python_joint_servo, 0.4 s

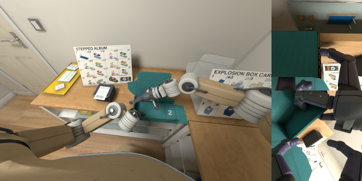R joints 75 13 -91 83 -38 9 13, 387 94 114, -6 78 -62, -78 35 52, 62, tips 0 -47 134, 0 32 131. L joints 22 6 -50 107 -68 -101 35, 372 86 13, 60 5 -80, -14 99 -3, 4, tips 0 12 130, 0 -9 130. Torso joints 508. Base. Head 12 50. Camera 97 16 573, 63 13 -77, 21 -98 0
right.servo_j([1.301, 0.229, -1.583, 1.453, -0.656, 0.150, 0.236])
right.gripper.move(0.062)
right.move_thumb(0.000, -0.047, 0.134)
right.move_index(0.000, 0.032, 0.131)
left.servo_j([0.386, 0.106, -0.872, 1.861, -1.184, -1.765, 0.610])
left.gripper.move(0.004)
left.move_thumb(0.000, 0.012, 0.130)
left.move_index(0.000, -0.009, 0.130)
torso.move(0.508)
base.move(0.000, 0.000, 0.000)
head.move(0.208, 0.874)

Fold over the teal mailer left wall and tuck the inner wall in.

right.servo_j([1.313, 0.395, -1.512, 1.742, -0.739, 0.027, 0.470])
right.gripper.move(0.048)
right.move_thumb(0.000, -0.032, 0.130)
left.servo_j([0.337, 0.196, -0.836, 1.957, -1.130, -1.741, 0.547])
left.gripper.move(0.000)
left.move_thumb(0.000, 0.010, 0.130)
left.move_index(0.000, -0.003, 0.126)
torso.move(0.509)
